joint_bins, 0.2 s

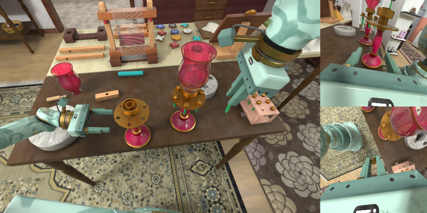R joints 111 45 -94 121 -107 98 -47, 401 -141 309, 2 14 -99, 100 4 3, 16. L joints 26 59 -52 83 -40 72 -140, 410 234 111, 16 -98 -11, -99 -17 0, 66. Torso joints 347. Base. Camera 136 9 600, 59 7 -80, 12 -99 0

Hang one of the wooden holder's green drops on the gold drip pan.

129 103 136 129 133 129 138 1 128 128 128 128 128 128 128 153 128 128 128 128
